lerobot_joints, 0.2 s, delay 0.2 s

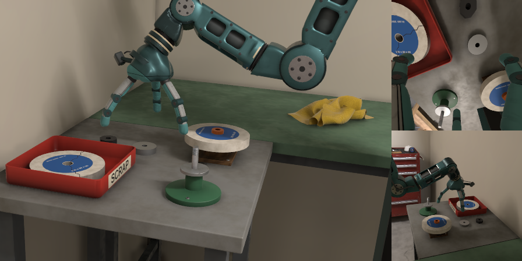R joints 12 11 106 23 -83 147, 489 -39 103, 1 0 -100, -90 -43 -1, 148, tips 0 -95 147, 82 47 146, -81 47 146. Torso joints 791. Base. Camera 365 1029 434, 2 -95 -31, -100 -4 6
{"j1.pos": 11.5, "j2.pos": 11.0, "j3.pos": 105.6, "j4.pos": 23.2, "j5.pos": -82.9, "j6.pos": 147.2, "grip.pos": 100, "thumb_x.pos": 0.0, "thumb_y.pos": -94.7, "thumb_z.pos": 146.6, "index_x.pos": 81.7, "index_y.pos": 47.2, "index_z.pos": 146.5, "middle_x.pos": -81.4, "middle_y.pos": 47.0, "middle_z.pos": 146.5, "t1.pos": 790.9, "forward.pos": 0.0, "left.pos": 0.0, "turn_left.pos": 0.0}

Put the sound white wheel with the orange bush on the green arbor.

{"j1.pos": 22.4, "j2.pos": 0.6, "j3.pos": 120.3, "j4.pos": 26.0, "j5.pos": -89.5, "j6.pos": 144.0, "grip.pos": 100, "thumb_x.pos": 0.0, "thumb_y.pos": -94.4, "thumb_z.pos": 146.0, "index_x.pos": 81.3, "index_y.pos": 47.1, "index_z.pos": 146.2, "middle_x.pos": -81.4, "middle_y.pos": 47.1, "middle_z.pos": 146.4, "t1.pos": 790.9, "forward.pos": 0.1, "left.pos": 0.0, "turn_left.pos": 0.0}
